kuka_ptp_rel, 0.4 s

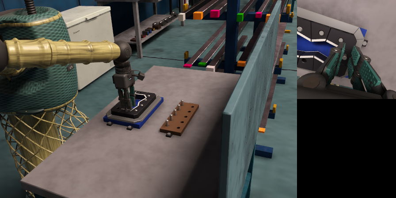R joints 125 53 55 126 -78 -74 74, 589 -216 90, 2 -1 -100, -15 -99 0, 18. Torso joints 581. Base. Camera 1035 -1237 687, -29 84 -47, 95 29 -8

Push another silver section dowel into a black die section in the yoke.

PTP_REL {A1 0.07, A2 0.03, A3 -0.01, A4 0.16, A5 -0.04, A6 0.04, A7 0.13}
GRIP(0.4)
